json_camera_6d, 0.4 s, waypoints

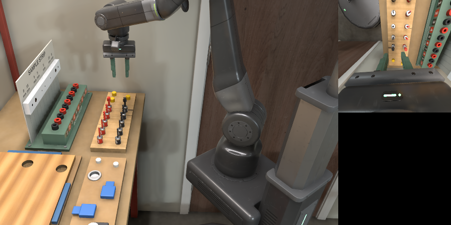R -179 -144 1179, -4 83 56, -99 2 -10, 36. Camera 1615, 5 -82 -56
{"arm": {"position": [-0.179, -0.144, 1.179], "rotation": [0.093, 0.564, -0.821, -0.995, 0.018, -0.100], "gripper": 0.036}}

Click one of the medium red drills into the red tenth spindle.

{"arm": {"position": [-0.236, -0.093, 1.185], "rotation": [-0.018, 0.561, -0.828, -0.999, -0.051, -0.013], "gripper": 0.036}}
